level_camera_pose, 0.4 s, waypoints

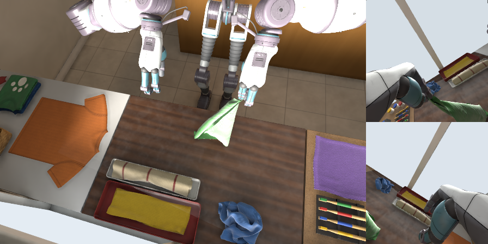R -127 636 476, -2 100 -9, -26 -10 -96, 55, tips 19 15 153, 30 87 156, 6 95 154. L 155 634 402, -3 99 -10, 25 11 96, 0, tips 15 -57 150, 30 -56 152, 7 -66 157. Base. Camera 1812, -6 89 45, 100 7 0
R468659369498600491474490404055t500500500i500500500m500500500 L539659351497599490525511596000t500500500i500500500m500500500 B500500500

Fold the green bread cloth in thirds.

R468658369499600491473491404035t502515500i500498499m500491500 L539657350497599489526511596000t510477490i498515493m500515492
